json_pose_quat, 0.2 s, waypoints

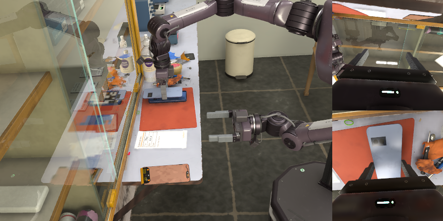R 409 -615 794, 0 0 -100, -69 -72 -1, 77. L 513 -253 858, 72 -70 0, 70 72 0, 110. Camera 1150 344 1555, -50 -65 -58, -75 66 -9
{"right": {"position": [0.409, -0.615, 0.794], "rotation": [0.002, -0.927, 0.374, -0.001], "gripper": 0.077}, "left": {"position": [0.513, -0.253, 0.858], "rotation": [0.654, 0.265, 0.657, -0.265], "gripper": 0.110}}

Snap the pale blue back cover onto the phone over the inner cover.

{"right": {"position": [0.406, -0.620, 0.786], "rotation": [0.001, -0.928, 0.374, -0.001], "gripper": 0.071}, "left": {"rotation": [0.655, 0.265, 0.656, -0.265]}}
